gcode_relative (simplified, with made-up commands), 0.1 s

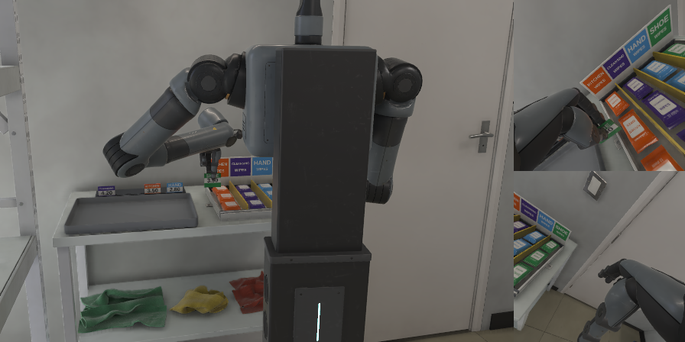R 424 -315 252, 0 0 -100, 100 0 0, 96, tips 17 -13 122, 29 106 123, 6 107 125, -18 107 121. L 513 210 111, 0 1 -100, -99 -12 0, 0, tips 17 -37 124, 24 -53 125, 6 -53 125, -13 -41 58. Base. Camera -1057 233 511, 97 -11 -24, -10 -99 2

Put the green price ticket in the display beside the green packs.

T2 G91 G1 X-8.1 Y-22.5 Z0.2 A0.1 B-0.1 C-0.4 S0.0
